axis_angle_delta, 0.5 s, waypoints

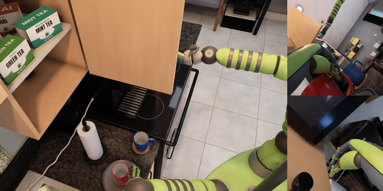R 567 247 563, 0 94 -34, 100 0 0, 20, tips 15 24 147, 23 59 144, 6 59 144. L 383 464 106, 79 -47 -39, -12 51 -85, 6, tips 14 -30 146, 23 -52 143, 5 -50 144. Camera -51 650 1308, 54 -31 -78, -51 -86 -1

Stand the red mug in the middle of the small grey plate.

right position: 0.0 0.0 0.0; rotation: 0.60 -0.79 0.10 0.7; gripper: 2.0; thumb: 0.0 0.0 0.0; index: -0.1 0.0 0.0; middle: 0.0 0.0 0.0
left position: -0.2 0.0 -1.5; rotation: 0.62 0.65 0.44 1.0; gripper: 0.0; thumb: -0.1 -2.6 -0.3; index: -0.3 1.4 -0.6; middle: 0.0 0.9 -0.5
